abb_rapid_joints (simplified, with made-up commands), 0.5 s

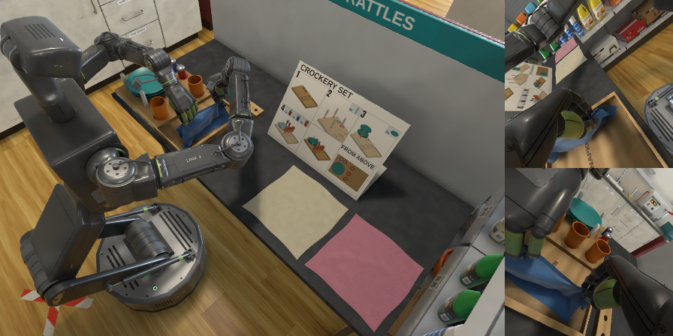R joints 79 17 -70 74 99 -75 -40, 510 24 896, -1 -1 -100, -6 100 0, 0, tips 15 41 124, 21 54 126, 4 52 124, -13 48 122, -28 49 109. L joints 76 39 -72 123 89 -67 -4, 348 19 897, 0 0 -100, -8 100 0, 0, tips 16 -44 124, 21 -63 125, 4 -54 126, -13 -53 122, -28 -55 109. Torso joints 322. Base. Camera 21 -759 1753, 37 44 -82, 76 -65 0
T_ROB_R: MoveAbsJ [79.4,17.4,-69.6,74.3,99.1,-75.3,-40.4], v10, fine, tool0;
T_ROB_R: g_MoveTo 0.0;
T_ROB_R: Set_thumb [14.8,40.6,123.7];
T_ROB_R: Set_index [20.9,53.8,125.8];
T_ROB_R: Set_middle [4.1,52.0,124.2];
T_ROB_R: Set_ring [-12.6,47.6,121.8];
T_ROB_R: Set_little [-27.7,48.8,109.4];
T_ROB_L: MoveAbsJ [76.3,38.8,-71.7,122.9,88.7,-66.7,-3.9], v10, fine, tool0;
T_ROB_L: g_MoveTo 0.0;
T_ROB_L: Set_thumb [15.8,-44.2,123.8];
T_ROB_L: Set_index [21.0,-62.9,124.6];
T_ROB_L: Set_middle [3.6,-54.0,126.2];
T_ROB_L: Set_ring [-12.9,-53.1,121.9];
T_ROB_L: Set_little [-28.1,-55.4,109.1];
Set_torso [322.1];
Set_base [0.0,0.0,0.0];

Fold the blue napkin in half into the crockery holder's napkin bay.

T_ROB_R: MoveAbsJ [78.2,15.4,-70.4,73.3,97.7,-73.7,-40.2], v50, fine, tool0;
T_ROB_R: g_MoveTo 0.2;
T_ROB_R: Set_thumb [16.2,48.6,120.8];
T_ROB_R: Set_index [20.6,47.2,123.0];
T_ROB_R: Set_middle [4.2,51.4,124.2];
T_ROB_R: Set_ring [-12.6,48.3,121.8];
T_ROB_R: Set_little [-27.6,48.8,109.4];
T_ROB_L: MoveAbsJ [75.0,42.1,-73.0,124.1,88.6,-64.9,-6.4], v50, fine, tool0;
T_ROB_L: g_MoveTo 0.5;
T_ROB_L: Set_thumb [16.4,-52.7,120.3];
T_ROB_L: Set_index [21.2,-60.2,123.5];
T_ROB_L: Set_middle [4.1,-48.8,123.9];
T_ROB_L: Set_ring [-12.9,-53.2,121.9];
T_ROB_L: Set_little [-28.0,-55.5,109.1];
Set_base [0.1,0.0,0.0];
